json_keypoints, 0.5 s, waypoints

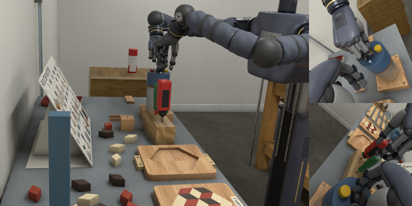R 513 -184 219, 3 1 -100, 23 97 2, 18, tips 15 29 124, 24 61 125, 6 63 125, -10 43 56, -22 42 51. L 541 -52 258, 0 0 -100, -15 99 0, 29, tips 15 -25 125, 24 -69 126, 6 -69 126, -10 -40 66, -21 -39 60. Base. Camera 1147 1190 509, -40 -87 -28, -92 39 7
{"right": {"points": [509.2, -185.8, 339.0, 508.5, -202.7, 218.7, 517.3, -165.4, 219.5], "thumb": [14.8, 28.7, 123.9], "index": [24.4, 60.8, 124.9], "middle": [6.0, 63.4, 125.3], "ring": [-10.1, 42.9, 55.6], "little": [-21.9, 42.1, 50.6]}, "left": {"points": [541.8, -52.3, 377.9, 537.6, -27.6, 258.0, 545.0, -76.5, 257.9], "thumb": [15.2, -24.5, 124.6], "index": [24.1, -68.9, 125.7], "middle": [6.1, -69.1, 125.6], "ring": [-9.9, -40.1, 66.4], "little": [-21.3, -39.1, 59.8]}, "base": [0.0, 0.0, 0.000]}

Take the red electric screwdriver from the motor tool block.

{"right": {"points": [509.2, -185.9, 339.1, 506.9, -209.4, 218.6, 518.9, -158.8, 219.7], "thumb": [14.8, 23.5, 123.9], "index": [24.3, 70.0, 125.0], "middle": [6.0, 70.6, 125.3], "ring": [-10.1, 41.0, 60.5], "little": [-21.4, 40.2, 55.6]}, "left": {"points": [541.8, -52.3, 377.9, 537.6, -27.8, 258.0, 544.9, -76.5, 257.9], "thumb": [15.1, -24.9, 124.3], "index": [24.1, -69.1, 125.7], "middle": [6.0, -69.0, 125.7], "ring": [-10.0, -40.1, 66.4], "little": [-20.6, -38.7, 59.8]}, "base": [0.1, 0.0, 0.000]}
